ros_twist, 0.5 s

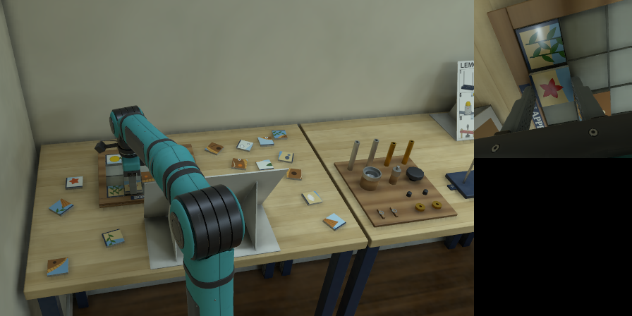R 628 243 40, 0 0 -100, 98 18 0, 50. Base. Camera -489 56 1010, 79 -9 -61, -6 -100 7

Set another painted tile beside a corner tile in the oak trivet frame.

twist: {linear: {x: -0.002, y: -0.004, z: -0.014}, angular: {x: 0.00, y: 0.00, z: 0.00}}
gripper: {position: 0.040}
cmd_vel: {linear: {x: 0.000, y: 0.000}, angular: {z: 0.000}}
